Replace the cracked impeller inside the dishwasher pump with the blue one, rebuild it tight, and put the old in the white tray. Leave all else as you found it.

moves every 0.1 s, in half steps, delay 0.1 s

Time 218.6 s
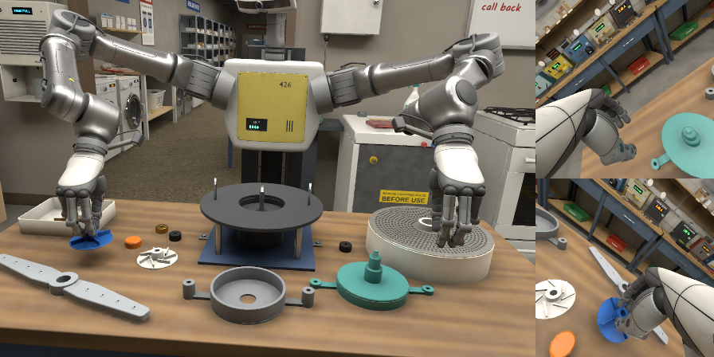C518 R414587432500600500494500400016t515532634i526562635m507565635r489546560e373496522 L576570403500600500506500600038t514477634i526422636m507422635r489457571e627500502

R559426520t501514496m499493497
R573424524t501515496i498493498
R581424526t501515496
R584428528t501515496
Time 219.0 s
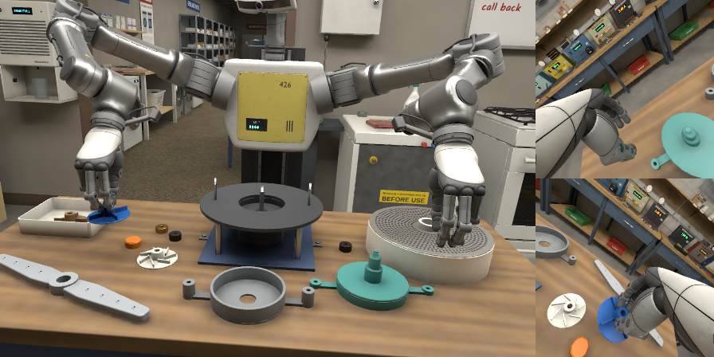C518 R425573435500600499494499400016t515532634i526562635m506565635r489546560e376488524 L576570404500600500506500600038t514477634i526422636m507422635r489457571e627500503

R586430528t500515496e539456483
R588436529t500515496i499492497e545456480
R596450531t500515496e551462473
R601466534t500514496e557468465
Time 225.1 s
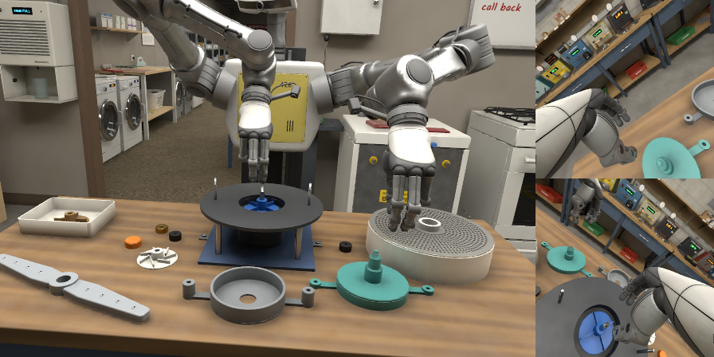C518 R495562450499600500494500400046t513519634i526581636m507581635r489544570e422472500 L550564401500600500506500600046t514480634i526418636m507418635r489457571e612497492

R447502412 L416550495e439524457
R446508409 L419560497
R445520411 L426568497
R448536415 L428570496
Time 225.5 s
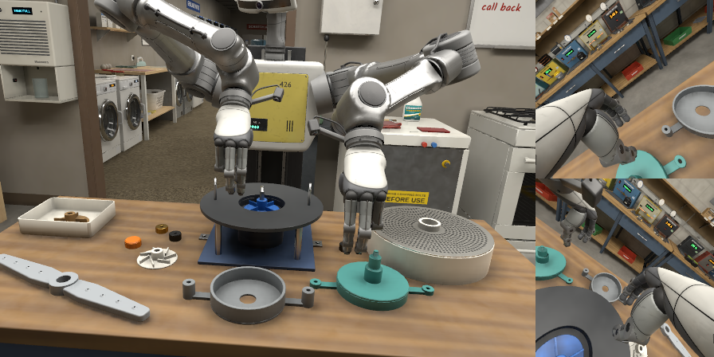C518 R484564432499600501494501400045t513520634i525581636m507581635r489543571e416479498 L533576400500600500506500600046t514480634i526418636m507418635r489457571e600503484

R453552419 L435568497
R457562424 L445562498
R459568429e505564471 L461546499e460534481
R462572432 L477530502
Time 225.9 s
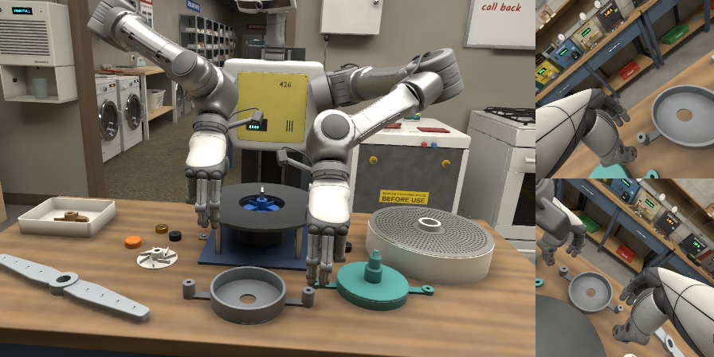C518 R475576415499600501494501400045t513520634i525581636m507581635r489543571e414491493 L521589399500600501506499600046t514480634i526418636m507418635r489457571e591512479

R464570441 L490512502
R471564450 L496506503
R478548463
R488532479
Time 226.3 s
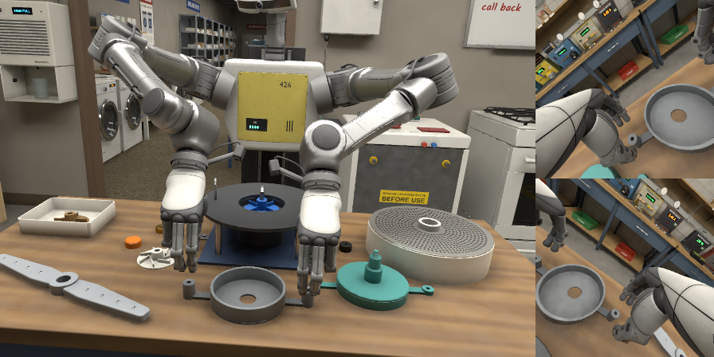C518 R468588405499600501494501400045t513520634i525581636m507581635r489543571e415501489 L520591399500600500506500600046t514480634i526418636m507418635r489457571e590513478

R497516492
R500508500
hold
hold
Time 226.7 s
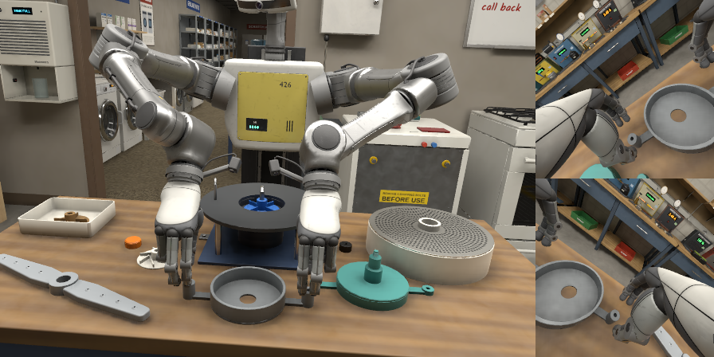C518 R467592403499600500494500400045t513520634i525581636m507581635r489543571e416505488 L520591399500600500506500600046t514480634i526418636m507418635r489457571e590513478

hold
hold
hold
R503496504 L503498504
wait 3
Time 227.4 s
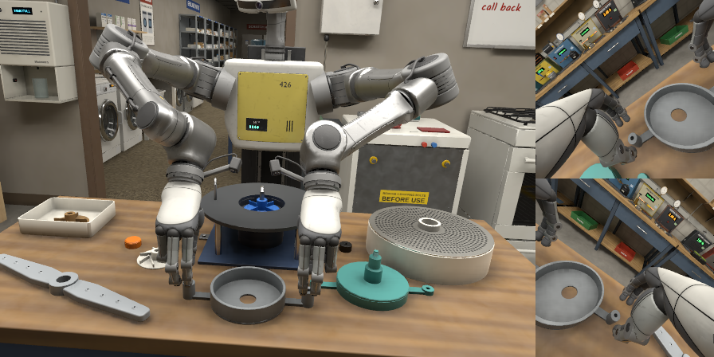C518 R468591403499600500494500400045t513520634i525581636m507581635r489543571e416505488 L520591399500600500506500600046t514480634i526418636m507418635r489457571e590513478

R503508504t500502500i500498500m500498500 L501508503t500498500i500503500m500502500
R503518504t501505500i500495500m500495500 L505518504t501495500i500506500m500505500
R504526502t501505500i500495500 L505526504500498500500i500506500
R502526501t501505500i500495500m500495500 L503524504t501496500i500506500m500505500
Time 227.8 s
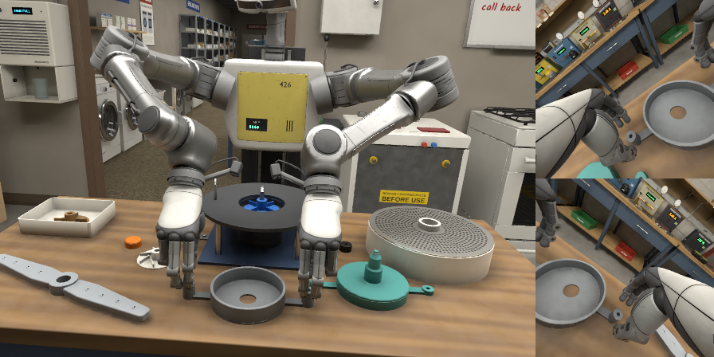C518 R468595403500600500494500400038t514523634i525577636m507577635r489543571e417507487 L521595399500600500506500600037t514476634i526423636m507422635r489457571e590516478

R501522503t501504500i500495500m500495500 L501520503t501496500i500506500m500505500
R498514504t501504500i500495500m500495500 L501514503i500506500m500505500
R501508503t501504500i500495500m500495500 L501508503t501497500i500506500m500505500
Rt501504500i500495500m500495500 Lt501497500i500506500m500505500
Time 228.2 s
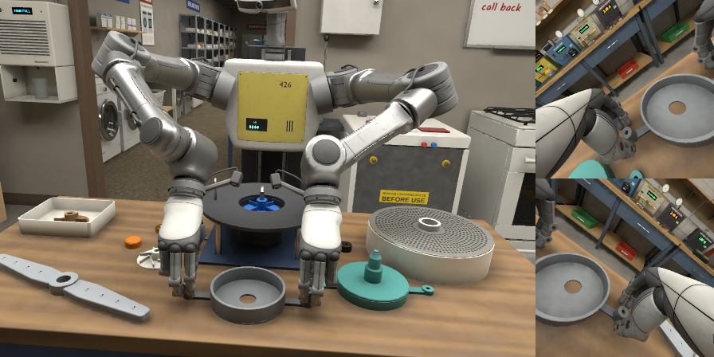C518 R468598403500600500494500400028t515528634i525572636m507572635r489543571e417509487 L521598399500600500505500600028t515473634i526429636m507427635r489457571e590518478

R501500503t501504500i500495500m500495500 L501500503t501496500i500506500m500505500
Rt501504500i500494500m500495500 Li500506499m500505500
Rt501504500i500494500m500495500 Lt501496500i500507499m500505500
Rt501504500i500494500m500495500 Lt500499500i500501500m500505500
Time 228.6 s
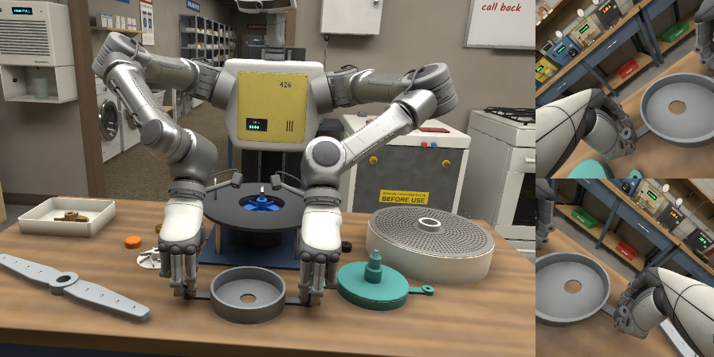C518 R468599402500600500494500400017t515532634i525565636m507566636r489543571e417509487 L521599399500600500505500600018t515470634i526436636m507434635r489457571e590518478

Rt500504499i500497499m500498499 Lt500501500m500505500
Rt501516495i499493497m499494496r500500498 Lm500505500
Rt503526490i498489495m499489494r500500497 Lm500505500
Rt503528489i498487495m499487494r500500497 Lt501494499i499504499m500502499
